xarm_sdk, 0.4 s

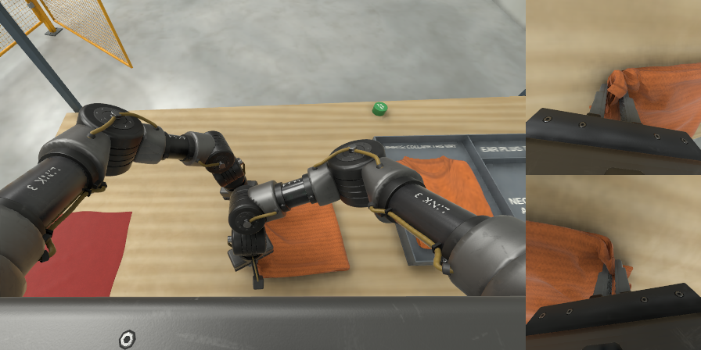R 304 31 29, 0 0 -100, -45 89 0, 7. L 488 43 18, -4 -26 -97, -17 -95 26, 22. Base. Head 0 58. Camera 118 0 798, 53 0 -85, 0 -100 0
right.set_servo_cartesian([303.5, 31.4, 28.6, 179.8, 0.1, -152.9])
right.set_gripper_position(58)
left.set_servo_cartesian([487.7, 42.7, 17.9, 164.8, -0.1, -10.1])
left.set_gripper_position(167)
base.move(0.0, 0.0, 0.0)
head.move(-0.1, 58.0)

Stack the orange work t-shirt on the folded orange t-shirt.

right.set_servo_cartesian([304.1, 31.3, 28.0, 179.6, 0.0, -152.9])
right.set_gripper_position(44)
left.set_servo_cartesian([485.7, 36.4, 14.5, 158.6, 0.0, -10.1])
left.set_gripper_position(107)
